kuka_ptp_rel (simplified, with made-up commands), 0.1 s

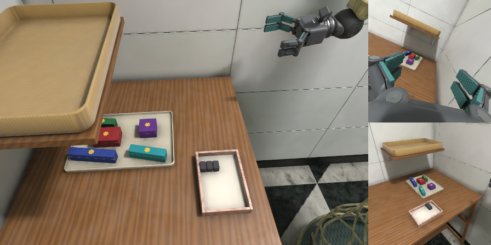R joints 164 21 -32 143 123 -71 -1, 600 -379 245, 94 32 -9, 33 -94 11, 112. Torso joints 503. Camera 728 337 615, 14 -65 -75, -98 -19 -1

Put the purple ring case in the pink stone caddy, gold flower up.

PTP_REL {A1 -0.54, A2 -2.14, A3 1.16, A4 -0.92, A5 0.08, A6 2.09, A7 2.56}
